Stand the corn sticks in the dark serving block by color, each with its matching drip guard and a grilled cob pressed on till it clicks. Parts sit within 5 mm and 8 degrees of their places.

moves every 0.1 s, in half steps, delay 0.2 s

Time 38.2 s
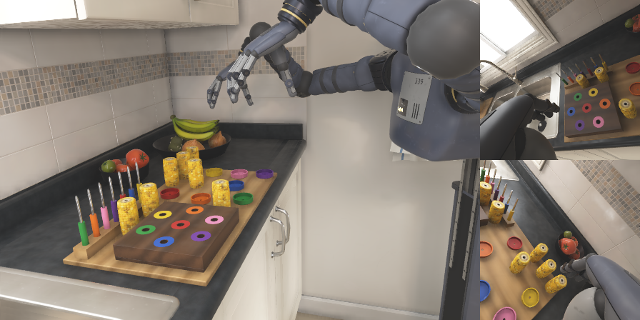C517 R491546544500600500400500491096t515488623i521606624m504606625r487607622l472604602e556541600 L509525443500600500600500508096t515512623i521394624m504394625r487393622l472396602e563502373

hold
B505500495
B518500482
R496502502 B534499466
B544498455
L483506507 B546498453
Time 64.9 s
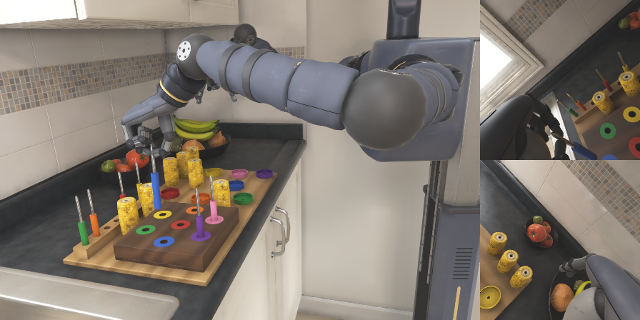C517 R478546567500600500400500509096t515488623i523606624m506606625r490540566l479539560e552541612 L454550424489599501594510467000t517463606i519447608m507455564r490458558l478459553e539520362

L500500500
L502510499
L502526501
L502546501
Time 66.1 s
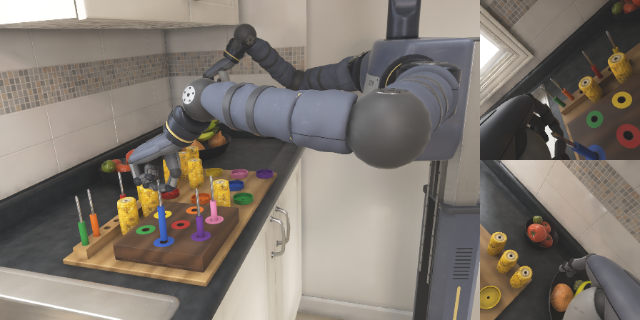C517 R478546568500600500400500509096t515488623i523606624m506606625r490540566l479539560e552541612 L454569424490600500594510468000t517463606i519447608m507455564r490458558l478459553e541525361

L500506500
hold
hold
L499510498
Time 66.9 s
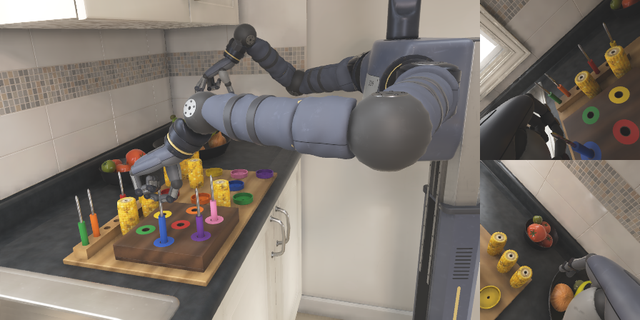C517 R478546568500600500400500509096t515488623i523606624m506606625r490540566l479539560e552541611 L454575424490600500594510467000t517464606i519447608m507455564r490458558l478459553e541527360

L501498502t500503499i500497499
L501484502t500504500i499496500
L499462502t500505501i499492500m500501504r500500502l500500502
L494438508t500502500i499494500m500500506r499499504l501502505
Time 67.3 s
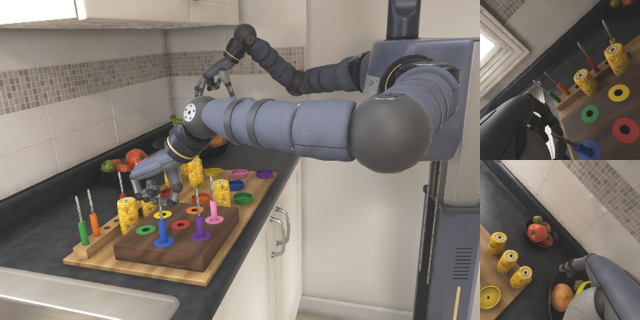C517 R478546568500600500400500509096t515488623i523606624m506606625r490540566l479539560e552541611 L454575424490600500594510468001t517466606i519444608m507455564r491459558l478459552e541527361

L485424521m499500506r500501506
L464446548502498499500m499500505l500500503
L444478574m500500502r500501503l500500502
L435502585502500499500m500500502r500500502e422490570
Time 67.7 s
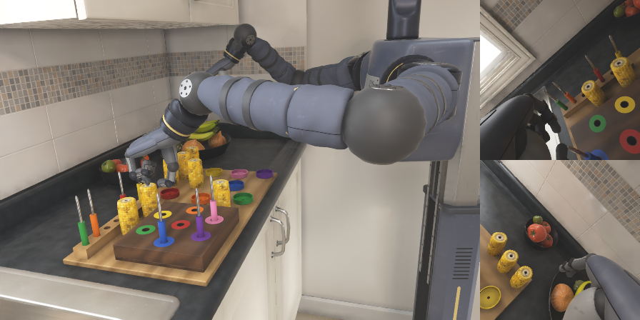C517 R478545567500600500400500509096t515488623i523606624m506606625r490540566l479539560e552541611 L452563426490599501594510468007t517469606i518438608m507456570r490459562l479460557e538524362

L433514588m500500502r500500502l500501502e428492575
L435516585
L437516585502500501500
L440516582m500500501
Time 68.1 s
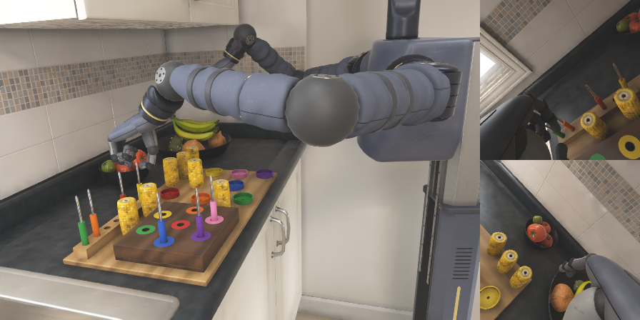C517 R478546568500600500400500509096t515488623i523606624m506606625r490540566l479539560e552542612 L439562444491600502594509468007t517469606i518437608m506456573r490460565l479460559e522522377

L444516574
L456512556
L471506537
L486502516
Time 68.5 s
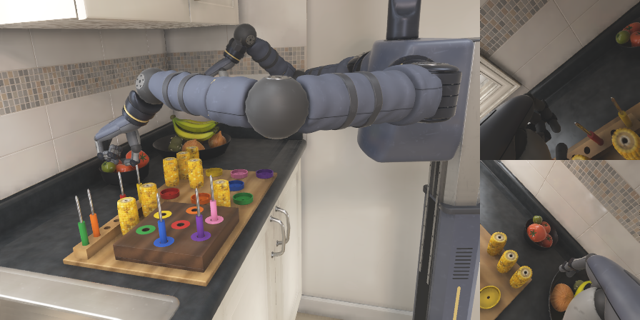C517 R478546568500600500400500509096t515488623i523606624m506606625r490540566l479539560e552542611 L424566463491600503594509468007t517469606i518437608m506456574r490460566l478461560e509524399

hold
hold
hold
L502514501
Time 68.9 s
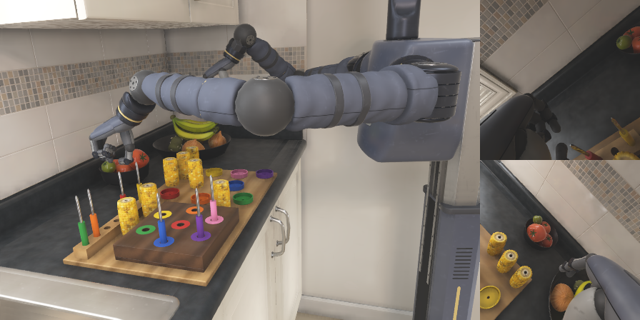C517 R478546567500600500400500509096t515488623i523606624m506606625r490540566l479539560e552542611 L422566467490599503594510468007t517469606i518437608m506456574r490460566l478461560e507524401

L503528503
L502538501e501512498
L502542499e500512500
L502538499
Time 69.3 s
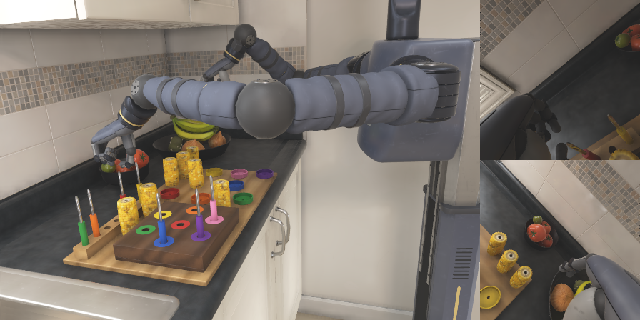C517 R478546568500600500400500509096t515488623i523606624m506606625r490540566l479539560e552542611 L422569467490599503594510468007t517469606i518437608m506456574r490460566l478461560e508526401

L500530500
L500516500
hold
hold
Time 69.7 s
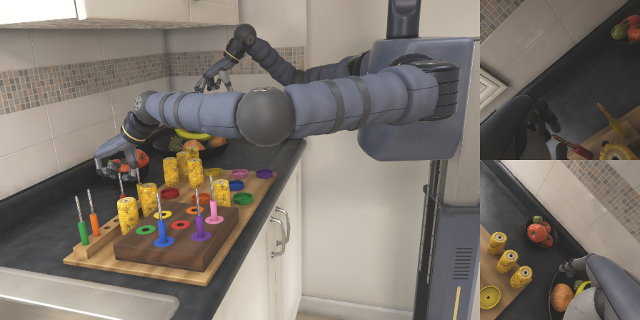C517 R478546568500600500400500509096t515488623i523606624m506606625r490540566l479539560e552541612 L422577467490599503594510468007t517469606i518437608m506456574r490460566l478461560e508529401

Lt500496500i500504500
Li500505500
Lt500496500i500505500
Li501505500
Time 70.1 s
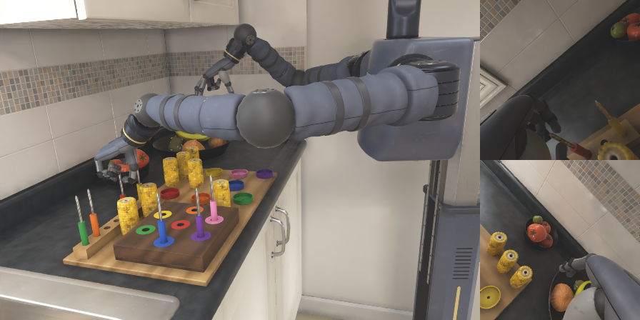C517 R478546568500600500400500509096t515488623i523606624m506606625r490540566l479539560e552541612 L422578467490599503594510468004t517467606i518439608m506456574r490460566l478461560e508529401

Lt500498500i501505500
Li501505499
Lt500498500i500505499
Lt501501499i500502499
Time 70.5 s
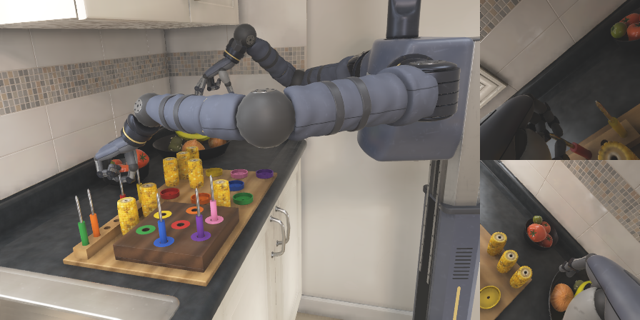C517 R478546568500600500400500509096t515488623i523606624m506606625r490540566l479539560e552541612 L422578467490599503594510468000t517464606i519445608m506456574r490460566l478461560e508529401

Lt501498498i501502498m500500497r500500498l501500498
Lr500500497
L500498500t500496499i500503499m500500497l501500497
L500486500m500500497r500500497
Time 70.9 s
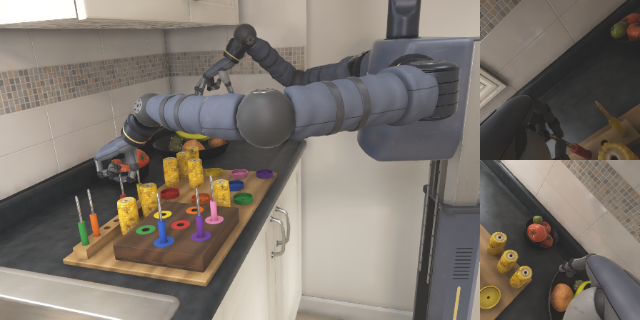C517 R478546568500600500400500509096t515488623i523606624m506606625r490540566l479539560e552541612 L422578467490599503594510468000t518464606i519447607m506456573r490460565l479461559e508529401

L500470500m500500497r500500497l500500498
L500456500i501504498m500500497l500500498
L502444499t501496498m500500497r500500497l500500498
L507428496m500500497l500499498
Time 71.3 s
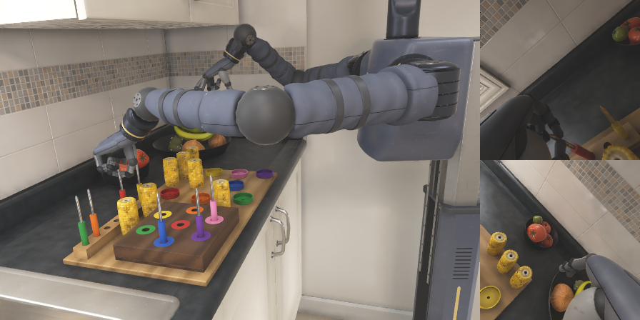C517 R478546568500600500400500509096t515488623i523606624m506606625r490540566l479539560e552541612 L422572467490599503594510468000t517464606i519447608m506456569r491460561l479461555e508527401

L518422489m500500497r499499498e506462486
L538432474e521462459
L561450460t500496498l500499499
L575472449r500499499
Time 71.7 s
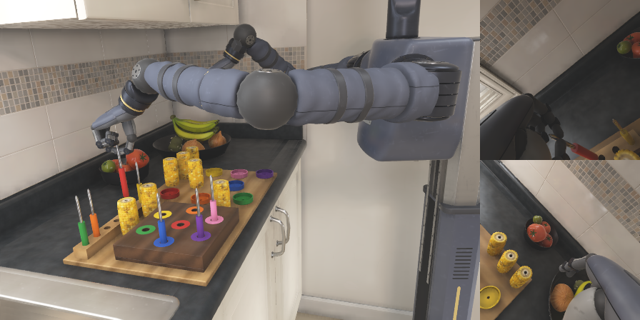C517 R478546568500600500400500509096t515488623i523606624m506606625r490540566l479539560e552541612 L425558465490599503594510468000t518464606i519447608m506456565r490460559l479460554e508521399

L581484448498500499500
L583490447
L581490450498500501500e555496430
L576492453e555492439
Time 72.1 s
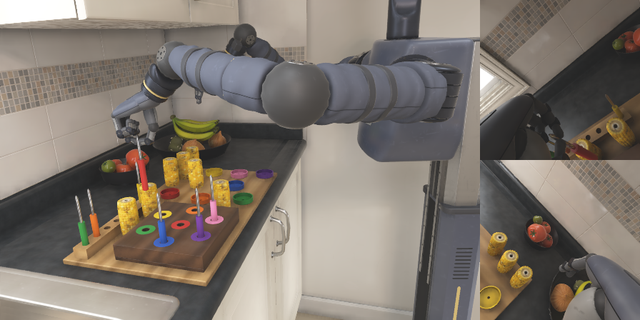C517 R478546567500600500400500509096t515488623i523606624m506606625r490540566l479539560e552541612 L444552453490599502594510468000t517464606i519447608m506456565r490459558l478459553e520518380

L569492457e552496448
L551494467e538502464
L531496479
L514500492
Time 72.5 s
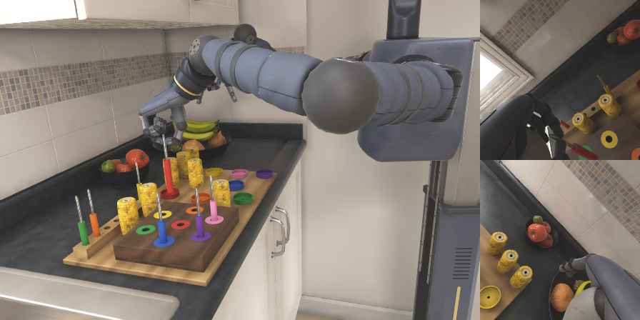C517 R478545567500600500400500509096t515488623i523606624m506606625r490540566l479539560e552541612 L458550444489599502594511468000t517464606i519447608m506456565r490459558l478459553e531517369

hold
L500500500
hold
hold
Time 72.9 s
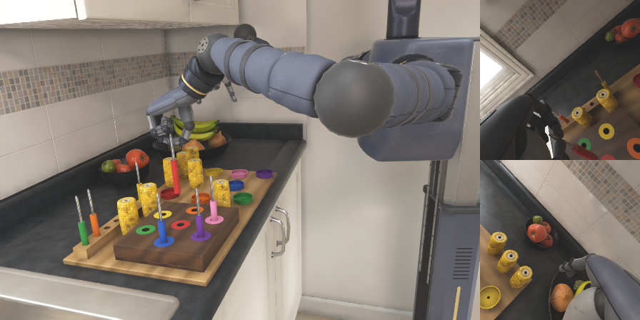C517 R478546568500600500400500509096t515488623i523606624m506606625r490540566l479539560e552541612 L460550443489599502594510468000t517464606i519447608m506456565r490459558l478459553e532518367

hold
L500514500
L500532500
L498550499
L498562499
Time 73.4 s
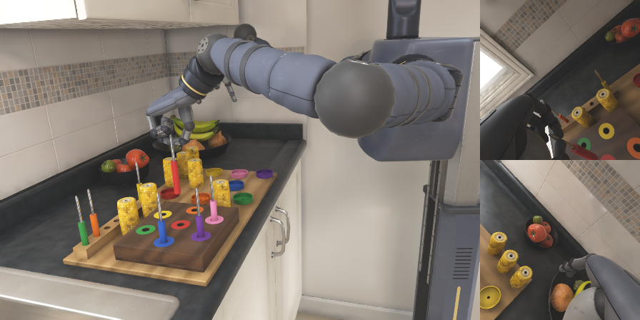C517 R478546568500600500400500509096t515488623i523606624m506606625r490540566l479539560e552541612 L460551443490599501594510468000t517464606i519447608m506456565r490459558l478459553e532518367

L499560498
L502548499
L502536501
L502528499
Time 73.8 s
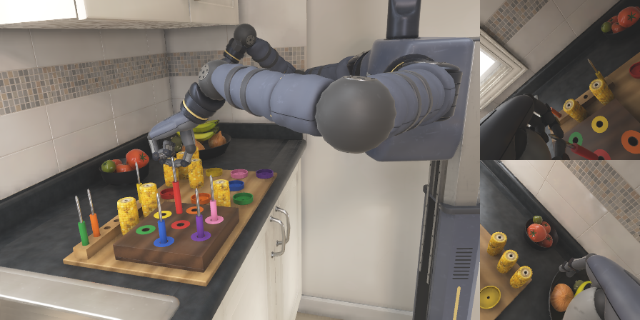C517 R478546567500600500400500509096t515488623i523606624m506606625r490540566l479539560e552541612 L460565442490599501594510468000t517464606i519447608m506456565r490459558l478459553e533524366

L500524500
L500522500
L500514500
hold
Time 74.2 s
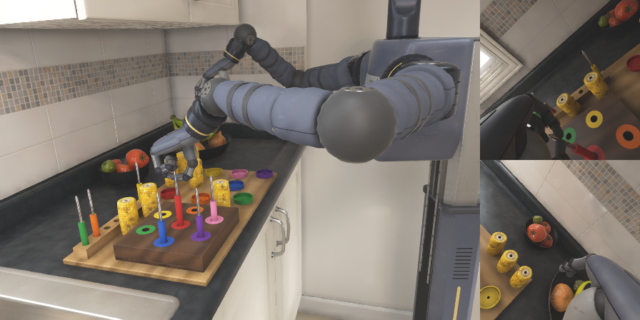C517 R478546568500600500400500509096t515488623i523606624m506606625r490540566l479539560e552541612 L460571442490599501594510468000t517464606i519447608m506456565r490459558l478459553e533526366

hold
hold
L502510499
L502520499t500497499r500499499e499502498
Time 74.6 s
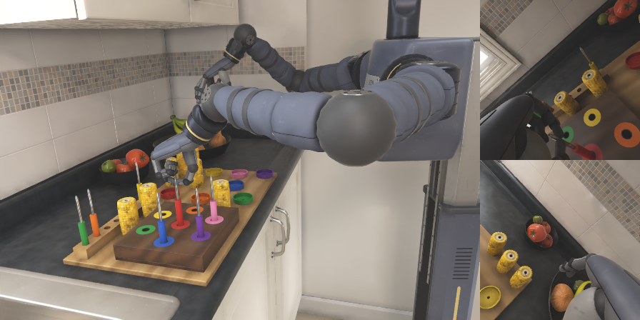C517 R478546568500600500400500509096t515488623i523606624m506606625r490540566l479539560e552541612 L460572442490599501594510468000t517464606i519447608m506456565r490459558l478459553e533526366

L502518499t500499500i500501500r500499500e498500501
L500506500t500501500i500499500r500501500
L500502500t500502500i500498500r500501500
L500498500t500504501i500496500
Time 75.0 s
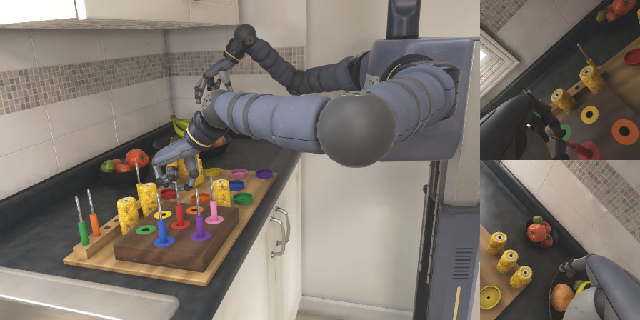C517 R478546568500600500400500509096t515488623i523606624m506606625r490540566l479539560e552541612 L460575442490599501594510468000t517464606i519446609m506456565r490458558l478459553e533527366

L500484500t500505501i499496500
L500468500t500504500i499492500m500501504r500500502l500501502
L494444500500504500500t500501499i499494499m500500506r500499504l500501504
L481428499500508500500m500500506r500501506
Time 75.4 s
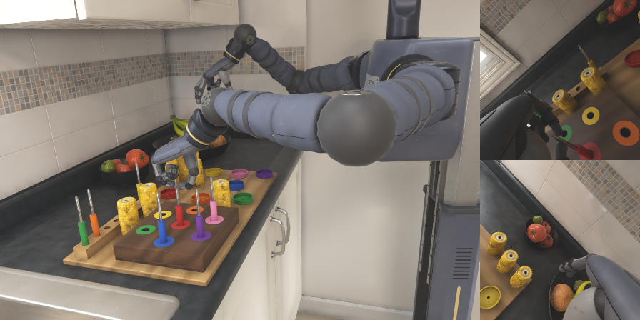C517 R478546568500600500400500509096t515488623i523606624m506606625r490540566l479539560e552541612 L460572442490599502594510468005t517469607i518441608m506456565r490459558l478459553e533526366

L450444500499516498500m500500505l500500503
L420472498499526498500m500500504r500502503
L403496496502532499500r500500502l500500502e462498536
L403512496502534499500r500500502
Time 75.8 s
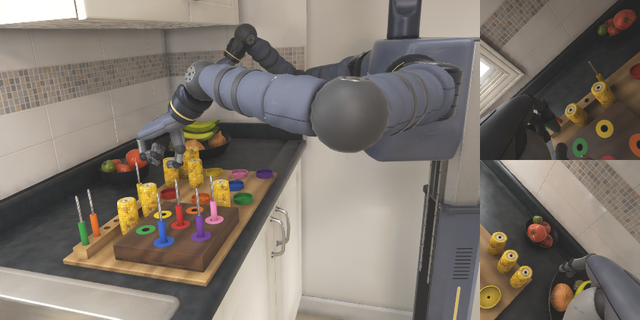C517 R478545568500600500400500509096t515488623i523606624m506606625r490540566l479539560e552541612 L450561442491600503590509457006t517468606i518437608m506457573r490460564l478460557e529523370

L403516496500534500500l501501502
L405518496501532502500
L412516496501528502500
L420516498500524500500
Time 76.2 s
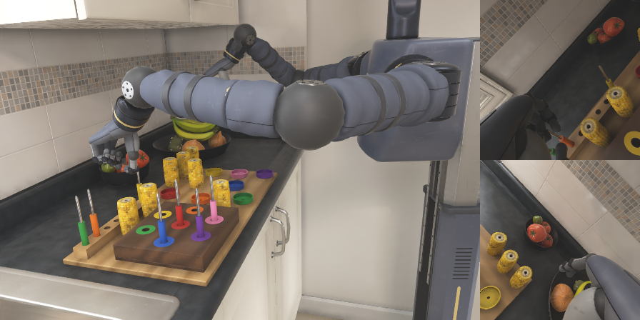C517 R478546567500600500400500509096t515488623i523606624m506606625r490540566l479539560e552541612 L431563442493600505578509438007t517468606i518437608m506457574r490460566l478461559e521524378

L437514497500516500500
L456510498501510502500
L476504496
hold
